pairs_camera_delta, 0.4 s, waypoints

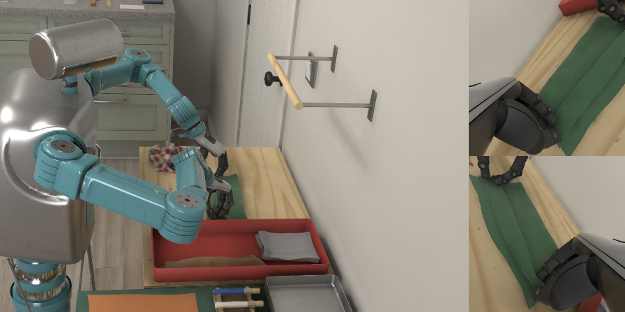R -54 160 1848, -7 88 46, 82 -21 53, 10, tips 15 34 124, 21 59 126, 4 60 125. L -72 56 2044, -8 88 46, -98 -14 11, 9, tips 15 -35 124, 21 -57 125, 4 -61 125. Base. Camera 1019, 8 -88 -46

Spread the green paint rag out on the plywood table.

R: position x=+0 y=+0 z=+0 rotation rx=+0.1 ry=+0.0 rz=+0.0 grip=+20 thumb thumb_x=+0 thumb_y=-10 thumb_z=+0 index index_x=+0 index_y=+11 index_z=-1 middle middle_x=+0 middle_y=+10 middle_z=+1 | L: position x=+0 y=+0 z=+0 grip=+21 thumb thumb_x=+1 thumb_y=+11 thumb_z=+1 index index_x=+1 index_y=-13 index_z=+1 middle middle_x=+0 middle_y=-8 middle_z=+0 | base forward=+0 left=+0 turn_left=+0.0
